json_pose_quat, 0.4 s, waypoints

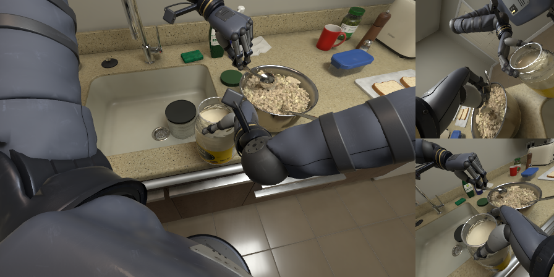R 390 190 1075, 9 78 -62, 100 -10 2, 89, tips 9 -7 124, 19 94 126, 4 99 125, -13 102 123, -27 93 108. L 533 213 1138, 9 -44 -89, 37 84 -38, 0, tips 14 -40 123, 22 -52 125, 6 -52 125, -10 -43 56, -22 -42 51. Camera 112 40 1426, 48 31 -82, 55 -83 0
{"right": {"position": [0.390, 0.190, 1.075], "rotation": [0.288, -0.663, -0.607, -0.330], "gripper": 0.089, "thumb": [0.009, -0.007, 0.124], "index": [0.019, 0.094, 0.126], "middle": [0.004, 0.099, 0.125], "ring": [-0.013, 0.102, 0.123], "little": [-0.027, 0.093, 0.108]}, "left": {"position": [0.533, 0.213, 1.138], "rotation": [0.087, 0.175, 0.957, -0.217], "gripper": 0.000, "thumb": [0.014, -0.040, 0.123], "index": [0.022, -0.052, 0.125], "middle": [0.006, -0.052, 0.125], "ring": [-0.010, -0.043, 0.056], "little": [-0.022, -0.042, 0.051]}}

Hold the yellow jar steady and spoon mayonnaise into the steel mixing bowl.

{"right": {"position": [0.389, 0.190, 1.074], "rotation": [0.287, -0.663, -0.607, -0.331], "gripper": 0.074, "thumb": [0.016, 0.035, 0.126], "index": [0.020, 0.073, 0.126], "middle": [0.005, 0.083, 0.125], "ring": [-0.012, 0.100, 0.123], "little": [-0.027, 0.091, 0.109]}, "left": {"position": [0.531, 0.213, 1.139], "rotation": [0.088, 0.175, 0.956, -0.217], "thumb": [0.013, -0.073, 0.105], "index": [0.019, -0.036, 0.118], "middle": [0.005, -0.032, 0.113], "ring": [-0.011, -0.042, 0.056], "little": [-0.021, -0.042, 0.051]}}
